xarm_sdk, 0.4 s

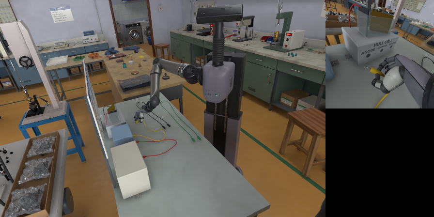R 332 -457 874, 54 -5 -84, -18 -98 -5, 2, tips 15 28 90, 17 47 92, 6 38 53, -8 36 47. Base. Camera 1149 366 1606, -70 -51 -49, -54 84 -10
arm.set_servo_cartesian([332.2, -456.6, 873.5, -176.3, -32.4, -12.3])
arm.set_gripper_position(21)
arm.move_thumb(14.7, 28.1, 89.8)
arm.move_index(17.1, 47.2, 91.6)
arm.move_middle(5.8, 38.2, 52.5)
arm.move_ring(-8.1, 35.6, 47.3)
base.move(0.0, 0.0, 0.0)

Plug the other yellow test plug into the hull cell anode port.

arm.set_servo_cartesian([343.5, -495.6, 858.8, -175.8, -32.2, -38.2])
arm.set_gripper_position(0)
arm.move_thumb(16.8, 40.1, 83.8)
arm.move_index(17.5, 36.3, 85.4)
arm.move_middle(5.8, 38.2, 52.4)
arm.move_ring(-8.1, 34.9, 48.0)
base.move(-0.1, 0.0, 0.0)
